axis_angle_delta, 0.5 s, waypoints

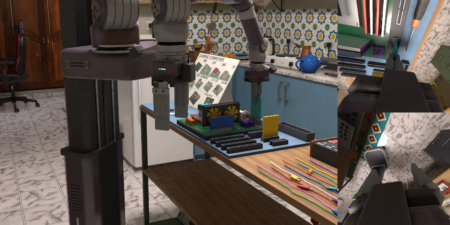R 292 -377 296, 0 0 -100, 0 -100 0, 94. L 279 609 143, 0 1 -100, 71 71 1, 6. Base. Camera 608 -1157 512, -37 90 -24, 92 38 -1

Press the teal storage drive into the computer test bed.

right position: 0.0 0.0 0.0; rotation: 0.86 0.50 -0.01 0.1
left position: 0.0 -0.1 -1.3; gripper: 0.0
base: 0.0 0.0 0.0
